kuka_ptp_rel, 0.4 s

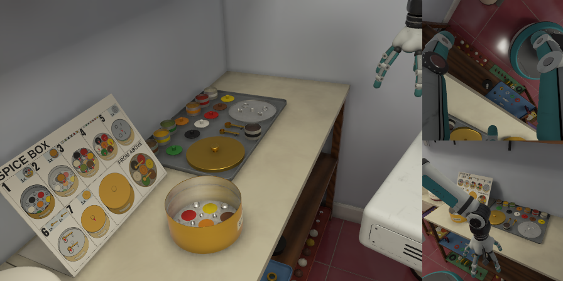R joints 61 19 111 0 49 -151, 295 -423 249, 0 0 -100, 0 100 0, 158, tips 0 -90 147, 85 -28 147, 53 73 147, -53 73 147, -85 -28 147. Torso joints 726. Base. Camera 31 657 708, 59 -60 -53, -75 -66 -9

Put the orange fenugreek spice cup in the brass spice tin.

PTP_REL {A1 -0.02, A2 -0.05, A3 0.09, A4 0.00, A5 -0.06, A6 0.02}
SET_base({forward 36.7, left -76.7, turn_left 1.89})
